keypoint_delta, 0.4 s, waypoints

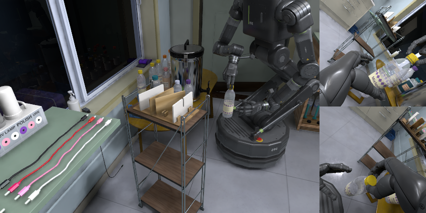R 410 633 1282, 0 100 0, -48 0 -88, 22, tips 15 29 124, 23 66 125, 6 66 125, -10 43 56, -22 42 51. L 467 759 1260, -91 -1 41, 41 1 91, 96, tips 15 10 124, 21 -104 125, 4 -103 125, -12 -104 121, -28 -103 103. Base. Camera 1278, -3 51 86, 100 6 0

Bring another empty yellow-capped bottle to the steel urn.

R500500500493500488507500513t503531487i498483494m500485494r500499500l501499500 L499501500501499500501497500t500500500i500500500m500500500r500501500l500500500 B491493472
